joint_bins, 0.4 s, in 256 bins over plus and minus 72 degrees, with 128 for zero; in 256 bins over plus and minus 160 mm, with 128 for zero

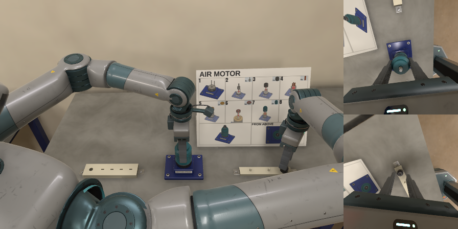R joints 107 67 -120 90 -84 76 -53, 579 -548 911, 0 0 -100, -96 29 0, 40. L joints 91 -10 -94 84 -88 86 -160, 500 -206 939, 0 0 -100, -96 -28 0, 58. Torso joints 698. Base. Camera -98 -412 1654, 71 28 -65, 32 -94 -6

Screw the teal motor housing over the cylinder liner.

128 128 128 128 128 128 128 80 128 128 128 127 129 128 127 142 128 128 128 128
